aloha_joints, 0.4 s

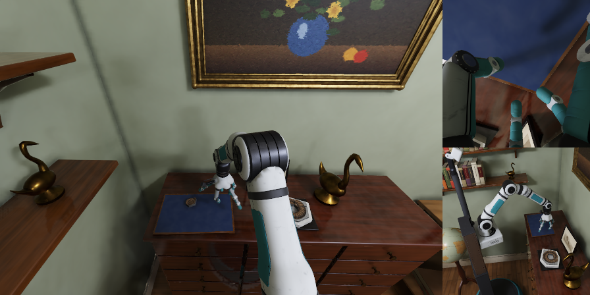R joints 5 37 95 0 48 43, 629 -45 82, 0 0 -100, 68 -74 0, 63, tips 0 -39 146, 113 -36 129, 23 32 146, -23 32 147, -112 -36 129. Torso joints 898. Base. Camera 27 159 813, 78 -26 -56, -31 -95 0
[0.079, 0.639, 1.663, -0.006, 0.839, 0.753, 0.40, 0.000, -0.039, 0.146, 0.113, -0.036, 0.129, 0.023, 0.032, 0.146, -0.023, 0.032, 0.147, -0.112, -0.036, 0.129, 0.898, 0.000, 0.000, 0.000]

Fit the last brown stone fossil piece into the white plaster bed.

[-0.088, 0.726, 1.519, 0.007, 0.896, 1.037, 0.40, 0.000, -0.040, 0.146, 0.113, -0.036, 0.130, 0.023, 0.032, 0.146, -0.023, 0.032, 0.147, -0.112, -0.036, 0.129, 0.898, 0.000, 0.000, 0.000]
